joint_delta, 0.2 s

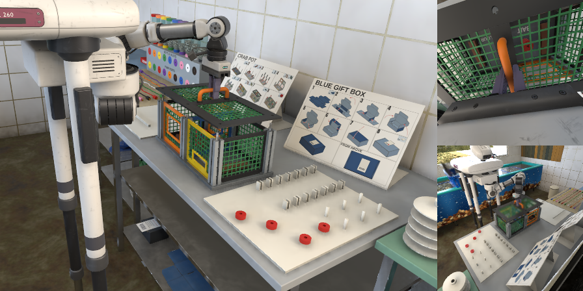R joints -74 107 68 119 64 100 131, 611 67 1036, 0 1 -100, 2 100 1, 13. Torso joints 583. Base. Camera -86 -980 1405, 52 75 -41, 83 -55 6

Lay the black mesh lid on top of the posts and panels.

R504501498499496501499487 B500500500
